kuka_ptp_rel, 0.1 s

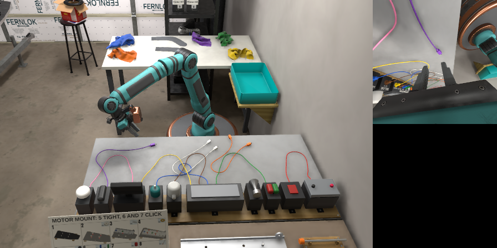R joints 40 16 84 24 105 -135, 627 -358 124, -6 56 -83, -99 -11 0, 32. Camera 1807 1 1209, -76 -6 -65, -9 100 1

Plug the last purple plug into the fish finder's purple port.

PTP_REL {A1 -1.13, A2 -0.65, A3 0.74, A4 -1.60, A5 0.63, A6 -2.77}
